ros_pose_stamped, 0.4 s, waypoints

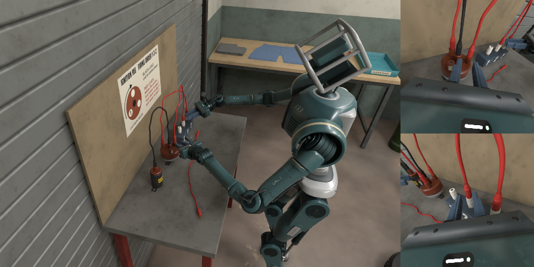R 668 -237 116, 73 63 -28, 66 -75 3, 24. L 628 38 129, 73 -61 -31, -64 -77 0, 24. Base. Camera 274 1080 1012, 19 -78 -60, -97 -25 2
right_pose: {position: {x: 0.6685, y: -0.2374, z: 0.1157}, orientation: {x: -0.746, y: -0.289, z: -0.566, w: 0.201}}
right_gripper: {position: 0.0245}
left_pose: {position: {x: 0.6281, y: 0.0382, z: 0.1286}, orientation: {x: 0.761, y: -0.273, z: 0.553, w: 0.201}}
left_gripper: {position: 0.0244}
base: {forward: 0.0000, left: 0.0000, turn_left: 0.000}

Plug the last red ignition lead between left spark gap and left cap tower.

right_pose: {position: {x: 0.6441, y: -0.2424, z: 0.1077}, orientation: {x: -0.787, y: -0.434, z: -0.425, w: 0.111}}
right_gripper: {position: 0.0325}
left_pose: {position: {x: 0.5645, y: 0.1226, z: 0.1219}, orientation: {x: 0.825, y: -0.337, z: 0.432, w: 0.135}}
left_gripper: {position: 0.0324}
base: {forward: -0.0001, left: 0.0000, turn_left: 0.000}
